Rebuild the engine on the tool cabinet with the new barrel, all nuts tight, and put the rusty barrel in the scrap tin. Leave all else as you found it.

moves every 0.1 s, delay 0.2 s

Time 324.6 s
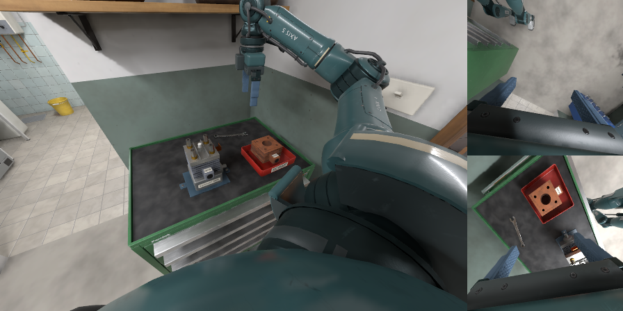C542 R512548376499600500515501401110e569526339 L368548207501600499430500428110e404502142 E454542

hold
hold
hold
hold
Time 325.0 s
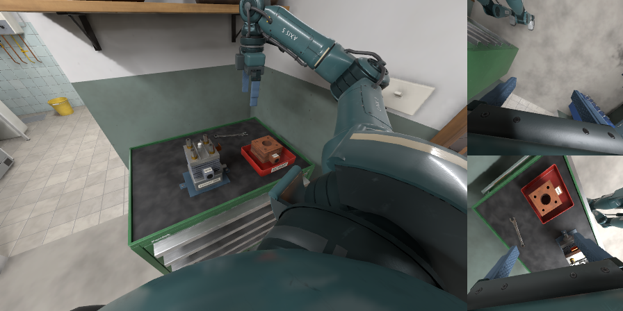C542 R512548376499600500515501401110e569526339 L368548207501600500430500428110e404502142 E454542

hold
hold
hold
hold
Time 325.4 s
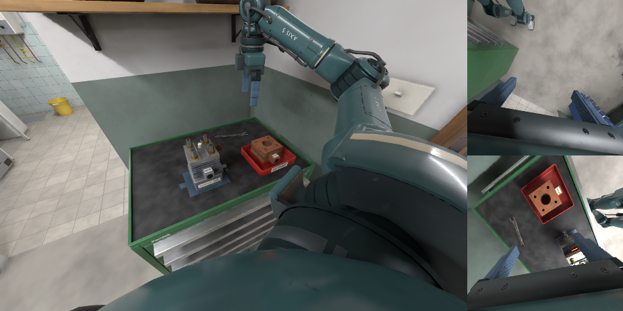C542 R512548376499600500515501401110e569526339 L368548207501600500430500428110e404502142 E454542

done
